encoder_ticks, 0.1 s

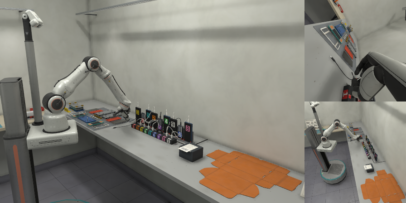R joints -20 44 103 -68 -53 22, 618 390 875, 40 32 -86, -21 94 26, 4, tips 25 48 155, 25 85 157, 9 62 105, -14 57 93, -30 55 85. Torso joints 578. Base. Camera 148 -1640 1538, 32 92 -24, 94 -33 -1
1820,2547,3217,1277,1443,2298,4,25,48,155,25,85,157,9,62,105,-14,57,93,-30,55,85,578,0,0,2048

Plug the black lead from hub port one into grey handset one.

1818,2560,3161,1123,1427,2514,4,25,48,154,25,85,157,9,62,106,-14,58,93,-30,55,84,578,0,0,2048
